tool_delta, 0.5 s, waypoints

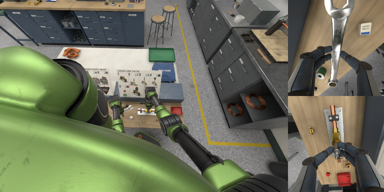R 44 912 322, -1 100 0, 6 0 100, 9, tips 0 -14 146, 12 11 147, -12 13 147. L -225 944 295, -8 99 14, 42 16 -89, 17, tips 0 17 145, 12 -17 146, -12 -16 146. Base. Head 29 63. Camera 1818, 0 89 45, 100 0 0

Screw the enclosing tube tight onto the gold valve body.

R502501501499499570491t500514493i500491496m500489495 L500500499500500500485t500473487i500524489m500525488 B500500500
